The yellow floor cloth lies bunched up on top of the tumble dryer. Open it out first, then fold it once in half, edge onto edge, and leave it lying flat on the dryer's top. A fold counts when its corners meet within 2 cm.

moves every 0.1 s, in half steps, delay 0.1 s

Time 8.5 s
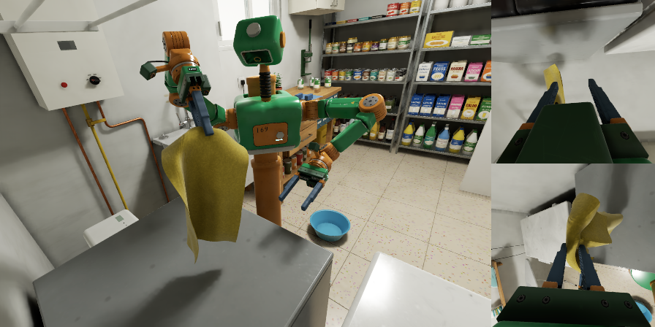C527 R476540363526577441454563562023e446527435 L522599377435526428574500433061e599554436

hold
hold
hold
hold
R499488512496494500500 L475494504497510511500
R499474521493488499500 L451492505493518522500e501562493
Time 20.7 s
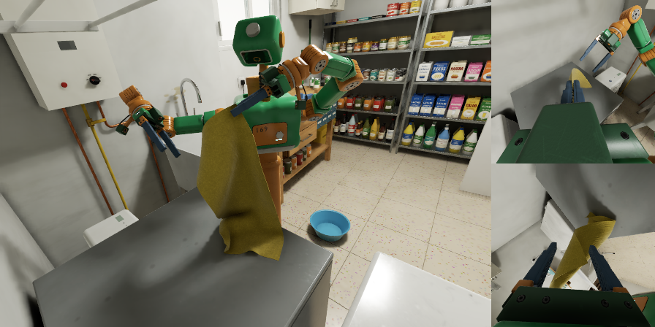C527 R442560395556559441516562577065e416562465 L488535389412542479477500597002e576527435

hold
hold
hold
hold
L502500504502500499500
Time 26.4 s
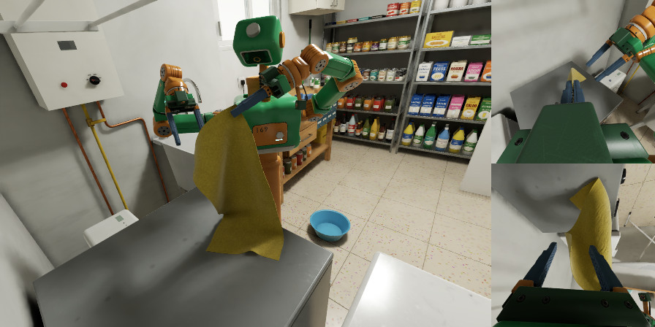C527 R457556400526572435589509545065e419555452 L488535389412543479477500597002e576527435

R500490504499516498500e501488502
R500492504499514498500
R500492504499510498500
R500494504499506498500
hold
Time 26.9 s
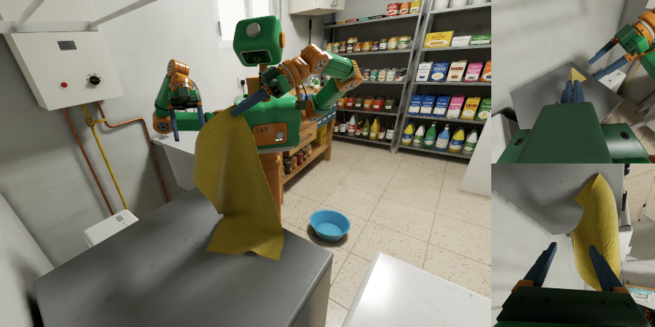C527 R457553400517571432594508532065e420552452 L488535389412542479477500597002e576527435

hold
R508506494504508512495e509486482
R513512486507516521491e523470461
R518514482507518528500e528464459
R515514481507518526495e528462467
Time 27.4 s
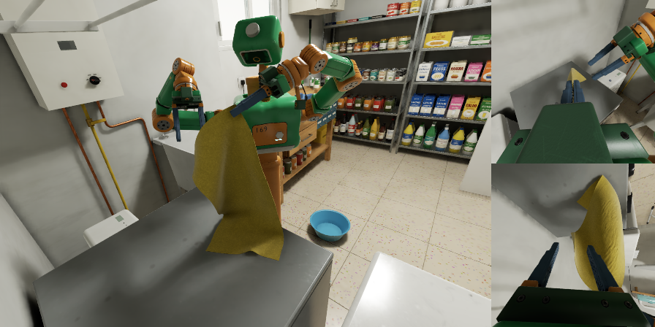C527 R457554399507573432596514526056e422549448 L488535389412543479477500597002e576527435

R509516482505516522500e524470476
R505522479503512519493e519480481
R499530476504506512500e507496492
R497534472e496508502
R498522483e493510504
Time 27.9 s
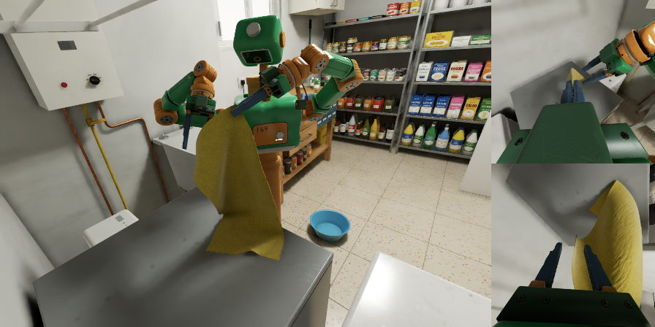C527 R459560392484576437594532515044e428542442 L488535389412542479477500597002e576527435

R500508496e495506503
R502500504497500499500
R504498503497500499485
hold
hold
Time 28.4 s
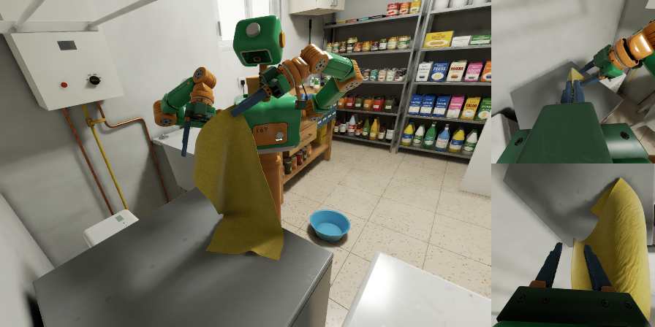C527 R459563390484576436594531514034e427543442 L488535389412542479477500597002e576527435

hold
R501500502500500500486
Re500494504
hold
hold
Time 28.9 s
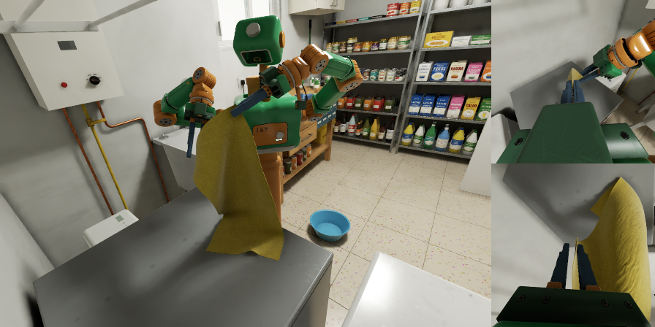C527 R459564389485576436594531515015e427543443 L488535389412542479477500597002e576527435

hold
R503500501500500500485
hold
hold
hold
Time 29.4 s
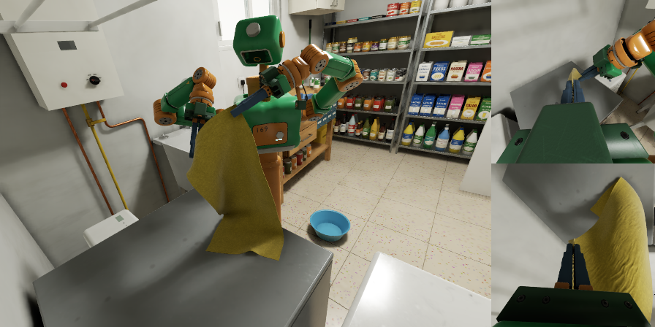C527 R459564389485576437594531515002e427543443 L488535389412542479477500597002e576527435

R502498504
hold
hold
hold
hold
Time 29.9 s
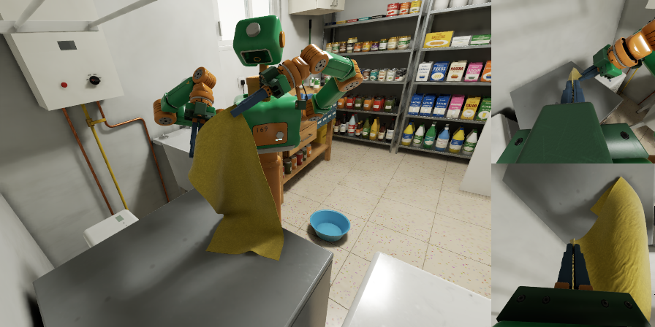C527 R459563389485576437594531515002e427543443 L488535389412542479477500597002e576527435

hold
hold
hold
hold
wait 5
R497490499505488511500 L500498509496502502500
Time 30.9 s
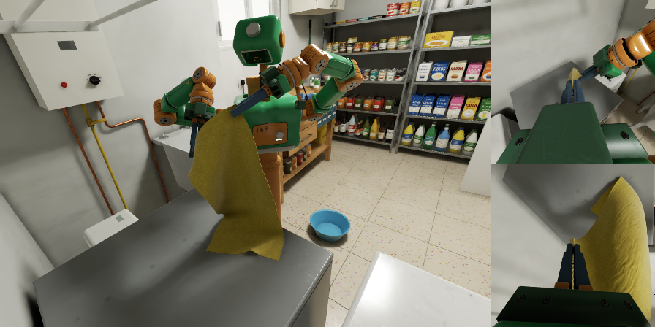C527 R459563389485576437594531515002e427543443 L488535389412542479477500597002e576527435

R492482497509478522500e506482504 L498496514495504503500
R489480497509474527500e506478508 L497496515495504503500
R489480497509474527500e506478508 L497496515495504503500
R490478494511472526500e508482503 L497496515495504503500
R491480496509472527500e510482502 L497496515495504503500
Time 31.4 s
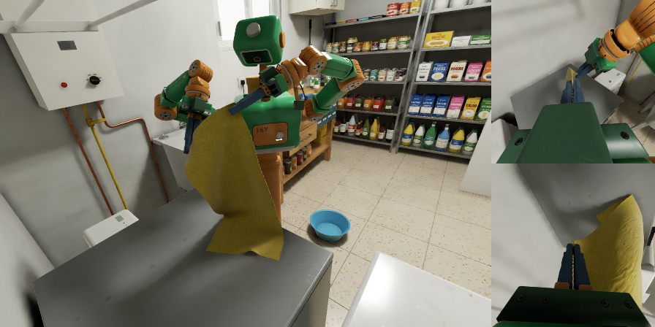C527 R456559388482578440581546536002e428539444 L487534392410540480480504598002e577527435

R489480497509474527500e510482502 L497496515496504505500
R489480497509474527500e511480503 L497496515496506505500
R490480494509474527500e511480503 L497496515495506503500
R490480494509472527500e512484501 L497498515495504503500
R489478497511472526500 L497496515495504503500
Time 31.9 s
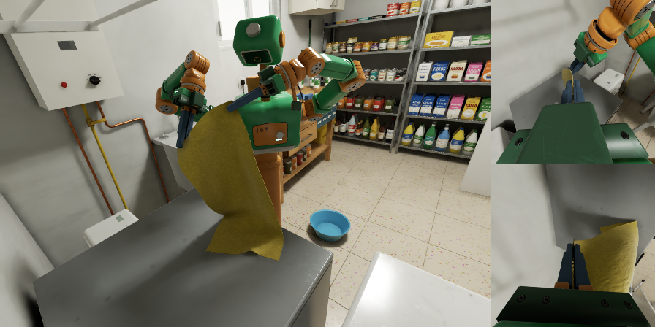C527 R453554385478579443556558559002e430534445 L485534395409536482484507598002e578527435

R490478498511474526500 L495496516495504503500
R490480498509474527500 L495496516495504503500
R490480498509472527500e509484504 L495494516495504503500
R490480498509474527500e510482506 L495494516495504503500
R490480498509474527500 L494494519495504503500
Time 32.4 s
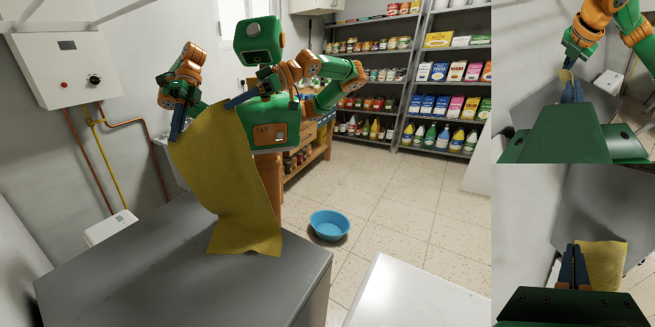C527 R450549384474579445528561574002e433530445 L483533398407534484487511598002e579528436

R489480501509472527500 L493494517495506503500
R489478501511472526500 L493494517496506505500
R488476502511474526500 L489494522496504505500
R486472503511474526500 L486490525495504503500
R485470506509474527500 L483488529493506504500
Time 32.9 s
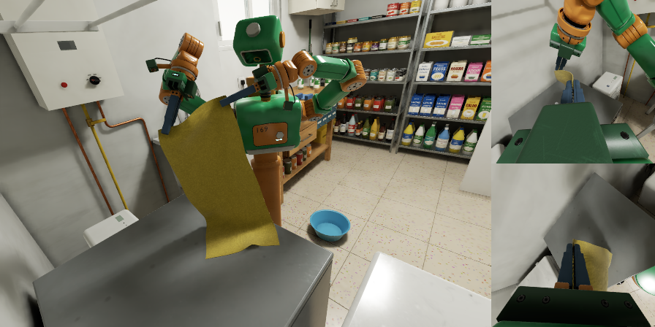C527 R446543384469578445491555583002e436527445 L480531403406530486490516598002e579527436

R483470506509474527500 L482488532493506504500
R484470508509472527500 L482486530493504504500
R482470509511472526500 L480484531496504505500
R483470511511474526500 L478486532496506505500
R483470511509474527500 L478486532493506504500
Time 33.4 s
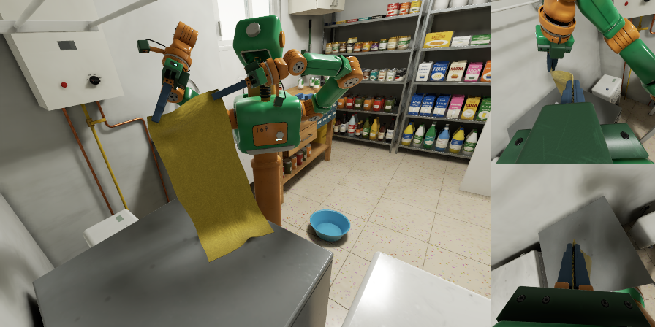C527 R441535385465575444461543582002e438525446 L475528409404527488494520598002e577525437

R483470511509474527500 L480484531493506504500
R483470511509472527500 L478484532494506505500
R483472511510472529500 L480484531494506505500
R483472511509474527500 L480484531495506503500
R483472511509474527500 L482480530495506503500
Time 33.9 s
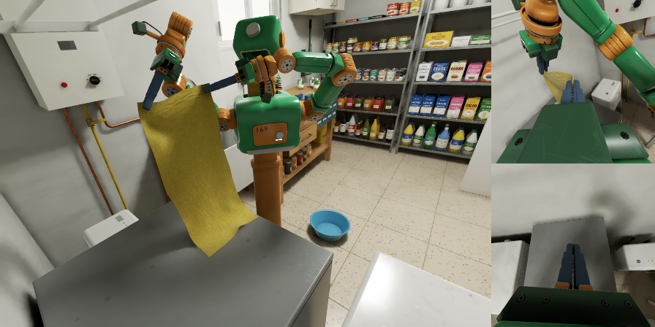C527 R436527388461572442431520570002e439522449 L467524417403523492498526596002e573523438

R481470512509474527500 L482478530494506505500
R478464514504480525500 L481474532495504507500
R475458517497486524500 L478468536496504509500
R469448523488492520500 L473456539497502513500
R465442527483498515500 L469446541499502516500
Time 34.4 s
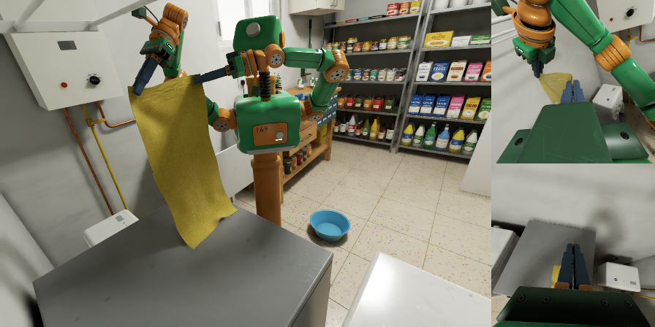C527 R430517392458566437417501556002e439520452 L460517425402517494499531595002e567519440

R461436529479500515500 L469438541499502516500
R465440527479502515500 L472440537499502516500
R477464516 L486462525499502512500
R490486503494502505500
hold
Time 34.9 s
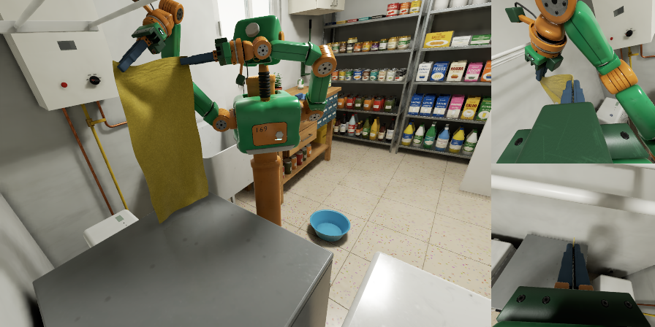C527 R422504399453553430417500556002e439518458 L452504432400506494496531595002e560516445

hold
hold
hold
hold
hold
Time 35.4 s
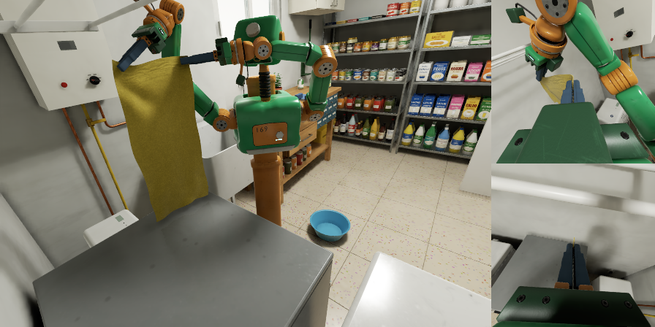C527 R422504399452552429417500556002e439519458 L452504432400505494496531595002e560516445

hold
hold
hold
hold
hold
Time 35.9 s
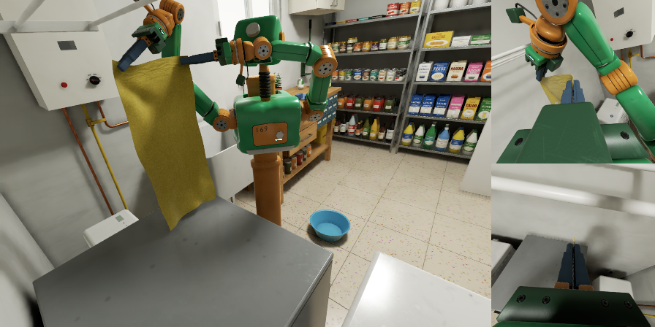C527 R422504398452552429417500556002e439519458 L452504432400505494496531595002e560516445

hold
hold
hold
hold
hold
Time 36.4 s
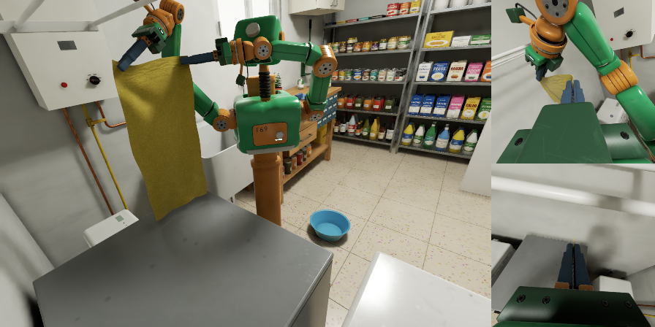C527 R422504399452552429417500556002e439519458 L452504432400505494496531595002e560516445

hold
hold
hold
hold
hold
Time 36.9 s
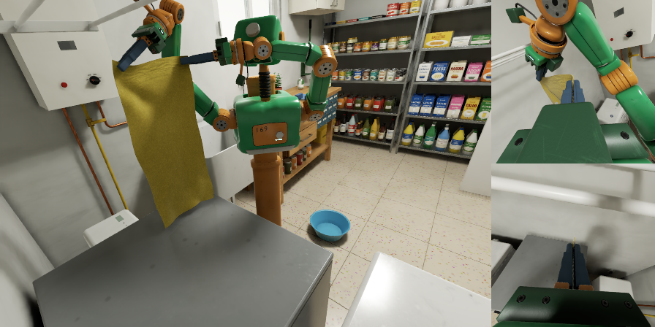C527 R422504399452552429417500556002e439519458 L452504432400505494496531595002e560516445

hold
hold
hold
hold
hold
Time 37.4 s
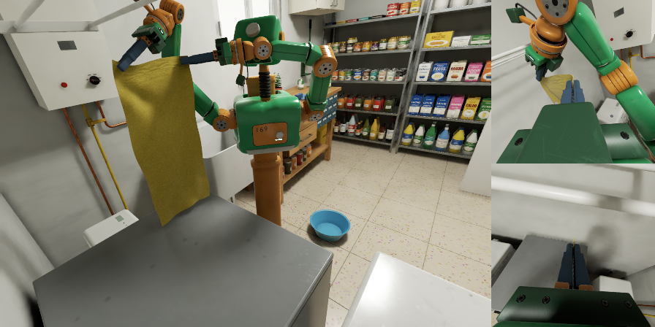C527 R422504399452552429417500556002e439519458 L452504432400505494496531595002e560516445

hold
hold
hold
hold
hold
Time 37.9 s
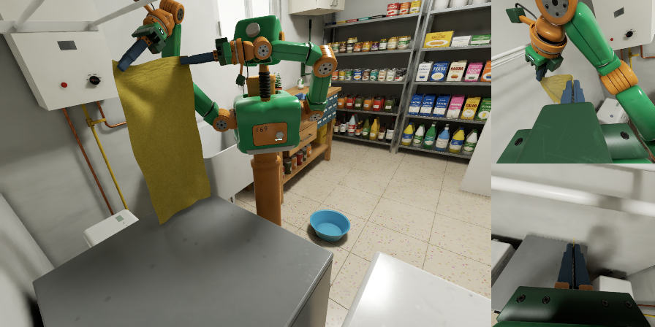C527 R422504399452552429417500556002e439519458 L452504432400505494496531595002e560516445

hold
hold
hold
hold
hold
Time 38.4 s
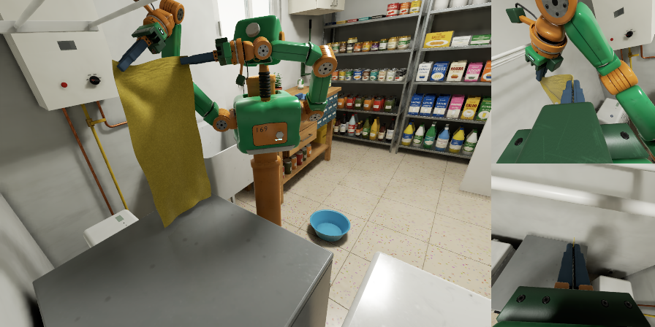C527 R422504399452552429417500556002e439519458 L452504432400505494496531595002e560516445

hold
hold
hold
hold
hold
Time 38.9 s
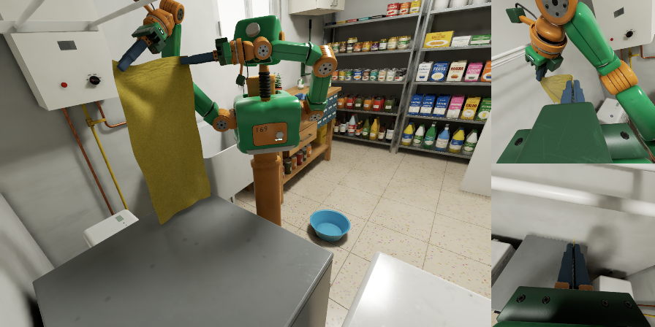C527 R422504399452552429417500556002e439519458 L452504432400505494496531595002e560516445

R517520480498500501500 L524516490500498500500
R534540462502500499500 L543532474500494500500
R546540449504498495500 L558532459504488500500
R552530444506496495500 L564524454509482500500
R557526441504496495500 L566522453509480500500
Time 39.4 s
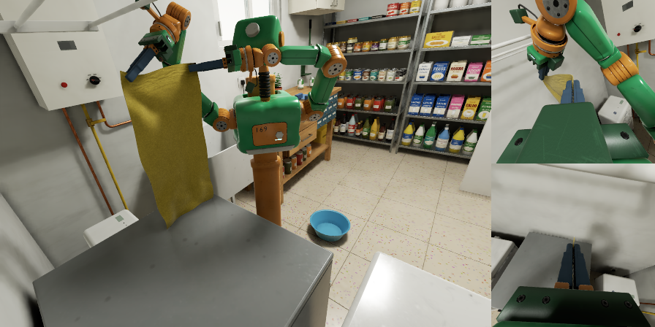C527 R430511391454556431417500555002e439520454 L460510424401505487489529595002e567517444

R560526442504496495500e534492466 L567522452509478500500
R559530440506496495500 L568528449511476499500
R562540437506496495500 L571538445513474500500
R565552435508494494500 L574550444513474500500
R567562434508492494500 L576562443513472500500
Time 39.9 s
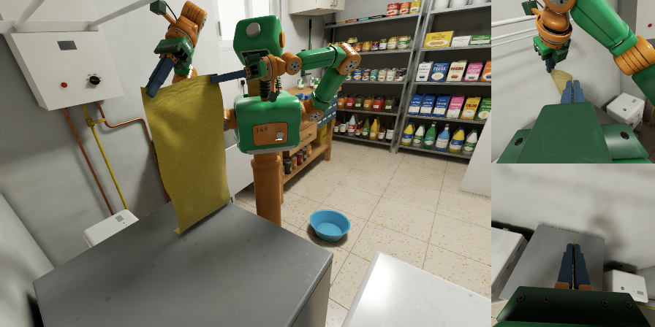C527 R446519376459563435415499553002e449518444 L476518410406506466468519593002e578516449

R566566437504490494500 L574566444513472500500
R564568440500488496500 L572568447511474499500e533516503
R561570444500488496500 L569570451509476500500e533522494
R559572445500488496500 L567572452509478500500
R559570445498486496500 L567570452509478500500
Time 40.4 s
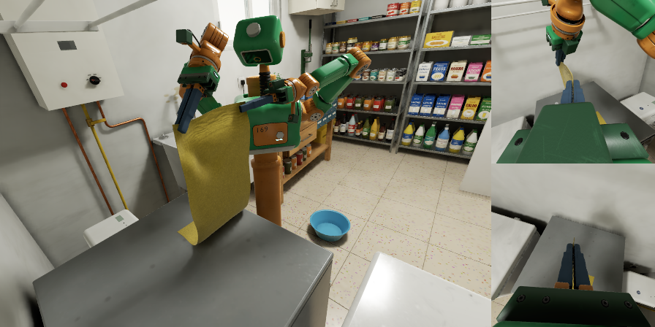C527 R464537360468568435411501545002e456523434 L494536394416509447448510585002e587519451

R561572444498486496500 L569572451511478499500
R559572445498488496500 L568572454511478499500
R555566449499488498500 L564566458509478500500
R533542467 L544542475506486499500
R509518486497496499500 L520518494
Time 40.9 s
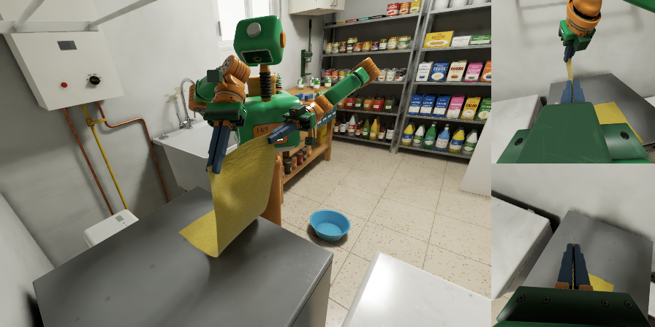C527 R480554347477570432406502535002e463531425 L509553380426513433433504574002e594527446

hold
hold
hold
hold
R496502497
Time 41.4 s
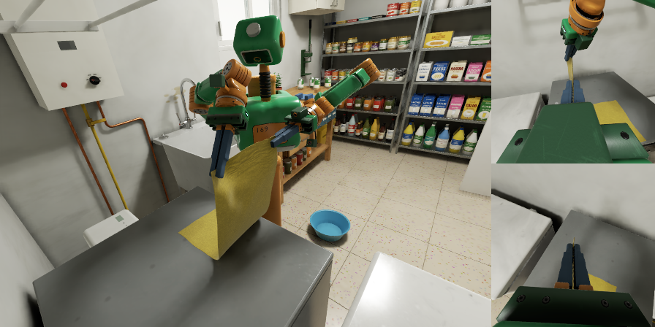C527 R480555346478570432406503534002e463532424 L510554380427514433433504574002e594528446

hold
hold
hold
hold
hold
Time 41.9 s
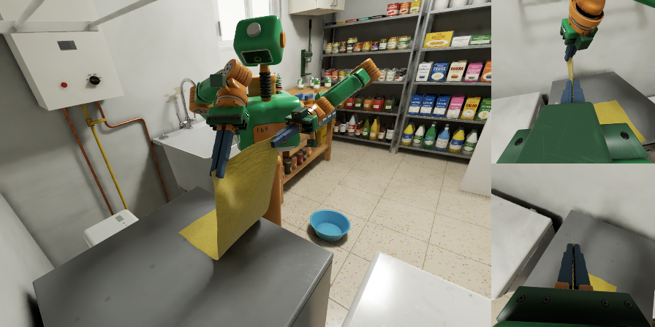C527 R480555346478570432406503534002e463532424 L510554380427514433433504574002e594528446

hold
hold
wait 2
R495506498 L505504506
R495518498e503514501 L505516506e502516504
R495532498e504530503 L505532506e502532504
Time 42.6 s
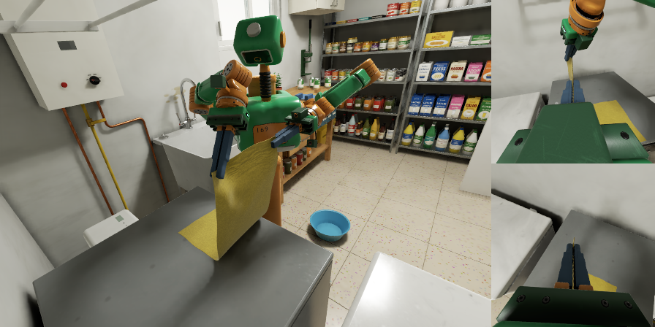C527 R480556346478570432406503534002e463532424 L510555380427513433433504574002e594528446

R495546498e500544500 L505544506e504544503
R495554498e494550496 L505554506e505550497
R495554498e495550496 L505554506e505550497
R495546498e498546496 L505544506e505544502
R493542499e501544497 L505540506e504540503
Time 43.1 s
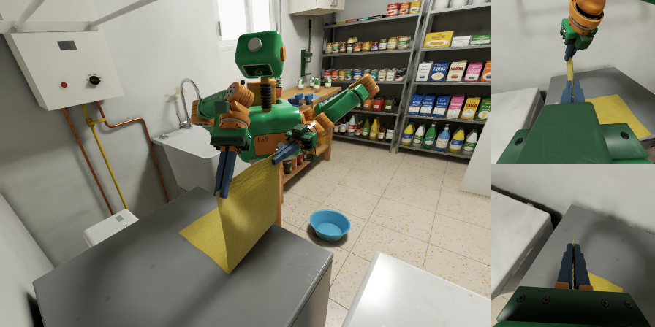C527 R480568346478570432406503534002e463542424 L510567380427513433433504574002e594539445

R494542501e501544497 L505540509e504542503
R493542499e501544497 L504542507e504542503
R495542498e501546497 L505542506e504542503
R495540498e503544496 L505540506e504542503
R495534498e506542499 L505532506e504538507
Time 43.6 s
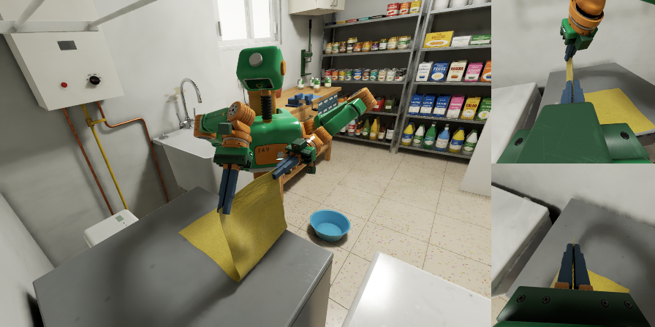C527 R480579346478570432406503534002e463553424 L510578380427514433433504574002e594550445

R495520498e509530500 L505520506e501526511
Le501510506
hold
hold
hold
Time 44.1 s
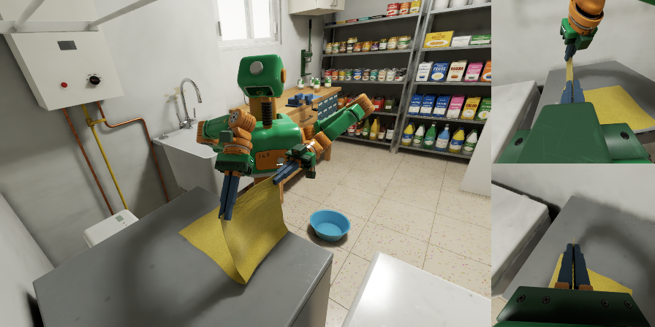C527 R480582346478570432406503534002e464559425 L510581380427514433433504574002e594555446

hold
R525518469490488503500 L540516477504486498500e513512503
R556534442483474506500 L574532451504474495500e521522501
R568546431480468508500 L589546441504470495500e523530497
R565552435479466507500 L588554443506470495500e523536493
R559560440478466505500 L583562451507468496500e522544486
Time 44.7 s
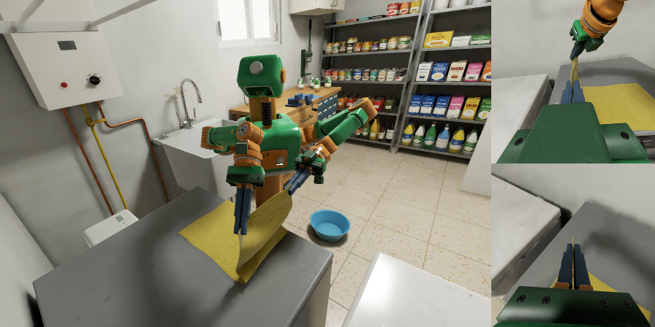C527 R491588337486563424402502519002e468563421 L521587371437516424423504564002e597559445

R553566446477468503500 L578570455506468495500e520552483
R549572450477468503500 L575574457506468495500e518560482
R545576452477470503500 L574576460507470496500e514562484
R539574457480474501500 L568576467507474496500e510552488
R533570463482478500500 L563572474505476497500
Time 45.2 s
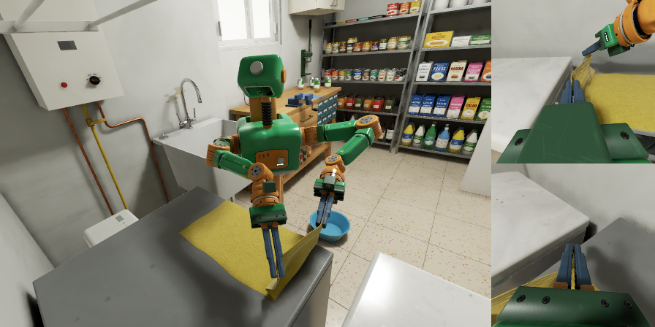C527 R508605324509548413400501490005e470577416 L539605357458522412410503544002e601574440

R528570467482480500500 L560570476505476497500
R524568472485482501500 L557566480505478497500
R507542483489488501500 L542542490504482498500
R488514495 L526516502
hold
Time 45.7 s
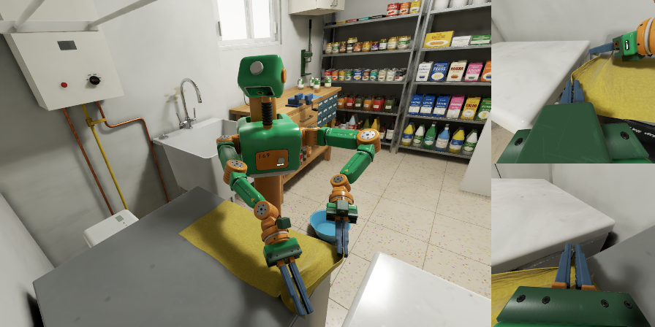C527 R520621316526536410404501472007e482593416 L550621349471526408405503531002e600584436

hold
hold
R469478509504506503500 L500476518497500499500
R456450520509512504500 L483450529496504500500
R445432528509516504500 L473432534494508501500e506462515
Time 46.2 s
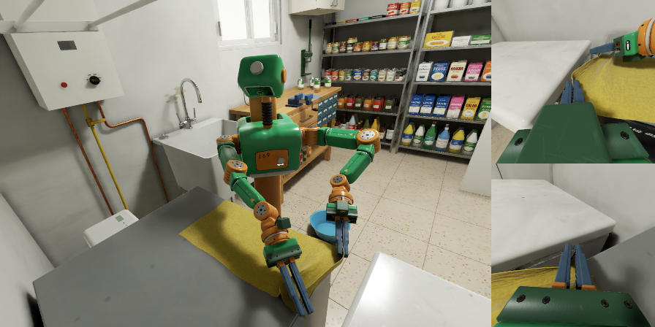C527 R519620316525537411404501473007e480591416 L549620350470526408405504532002e601583437

R443426529509516504500 L467424533493510504500
R443418525510516502500 L464416530493512504500
R443412520510518502500 L461410529495514503500
R442410519507518501500 L459408526495516503500
R445414515504516500500 L458410524495516503500e488448515
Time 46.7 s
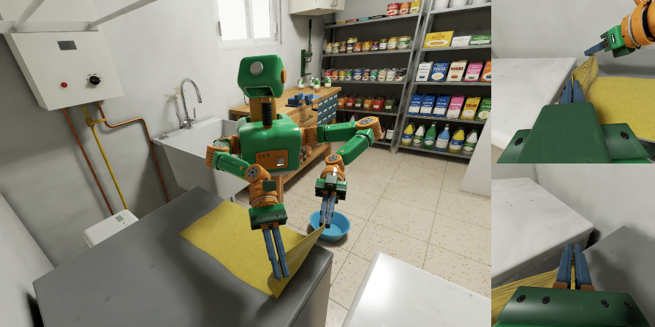C527 R507599323512546412401500487005e469574417 L538599356459520411410504543002e601572440

R448418513500514500500 L458414519495516503500e482448514
R449422510498514501500 L459420517495514503500e479452515
R450424508498516501500 L463420515495514503500e476456515
R454430506498514501500 L465426516497512504500
R469456505 L480452513499508503500
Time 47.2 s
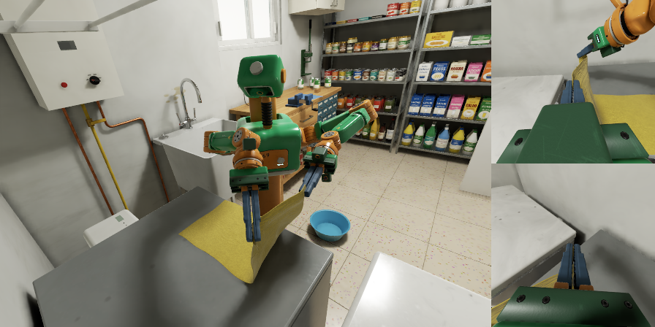C527 R495576327500548412400500500003e470564421 L526577360446516418417504556002e595558444

R485484501496504502500 L495480507
L505496504498500501500
hold
hold
hold
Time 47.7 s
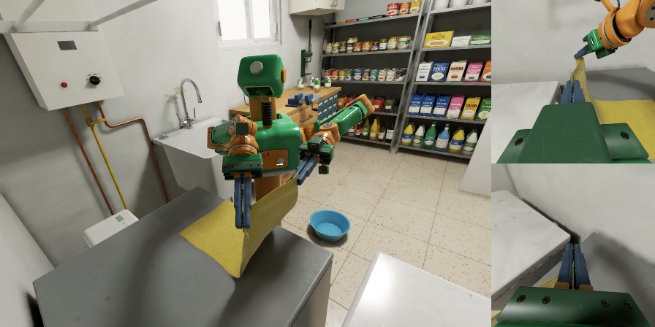C527 R492570327497547412400500504003e472562422 L522571361442514420419503559002e593555445

hold
hold
L506500504
hold
hold
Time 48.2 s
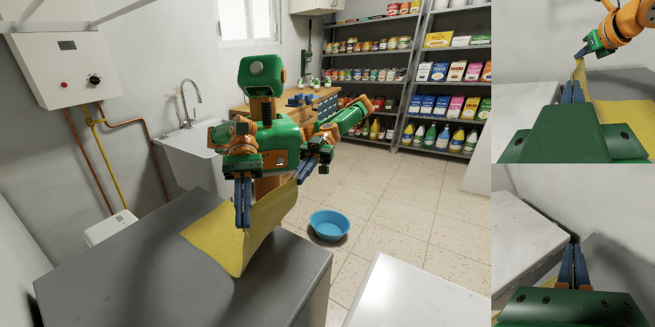C527 R492570327497547412400500504003e472562422 L522571361442514420419504559002e593555445

R487472500490498498500 L498474505498500501500
R479440502481494498500 L489450505496502505500
R474424502476492501500 L484438508492502506500
R473424500476492501500 L484438508492502506500
R475426499476492501500 L485438506492502506500
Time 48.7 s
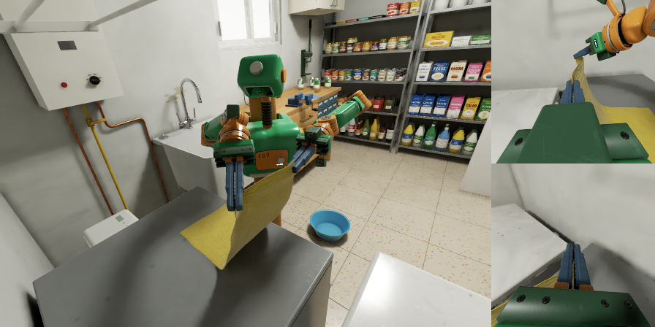C527 R489558328501536407400500499003e467560423 L519561361441509420420503560002e590552446

R477430498478494500500 L488442504492502506500
R484456499485496501500 L496464505
L503484505496500502500
R495498498
hold
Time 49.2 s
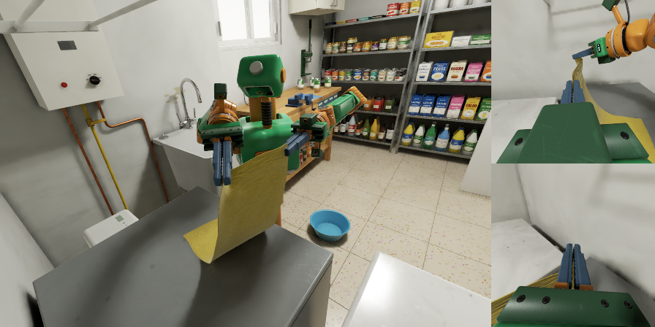C527 R486546328505524403400500495003e464558425 L516551361439504421421504561002e586549447

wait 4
L507500505
hold
hold
hold
R491508500500502500500 L507506505
R487544505509504500500e485504501 L511540499502502499500
R480584508521508501500e473510500 L513578491503508496500
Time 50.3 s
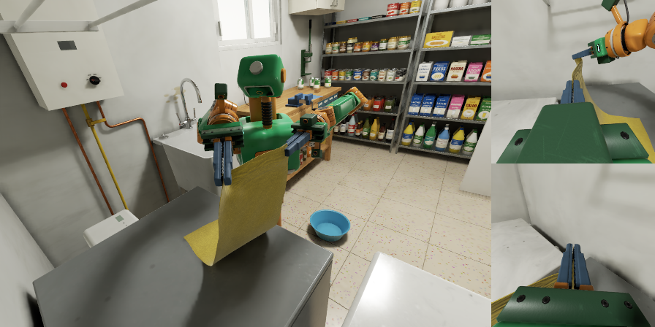C527 R486547328505525403400500495003e464558425 L516552361439504421421504561002e587549447

R474604511528510501500 L512596489502510495500
R474606516528510501500 L509600495502508495500
R471600526525514501500 L502596512504510494500
R463594537524520499500 L490588532502512490500
R451574554521524496500 L475570551501514488500
